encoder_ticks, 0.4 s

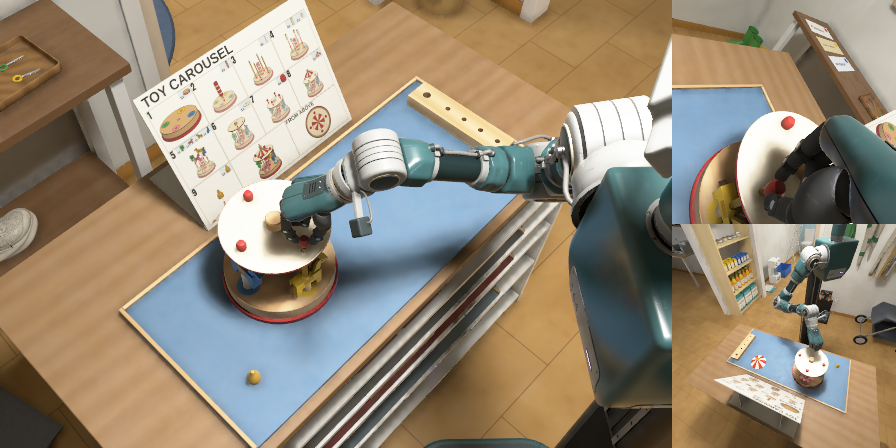R joints -12 33 8 128 24 -77 19, 427 -281 211, 4 0 -100, 100 -9 4, 4, tips 16 34 125, 16 61 126, 7 44 67, -10 41 60, -21 40 54. Torso joints 890. Base. Camera 392 365 1193, -1 -56 -83, -100 2 1
1917,2419,2135,3504,2319,1171,2265,4,16,34,125,16,61,126,7,44,67,-10,41,60,-21,40,54,890,0,0,2048

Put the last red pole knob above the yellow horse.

1920,2419,2131,3502,2323,1173,2262,0,17,40,123,16,55,124,7,44,68,-11,41,60,-21,40,54,890,0,0,2048
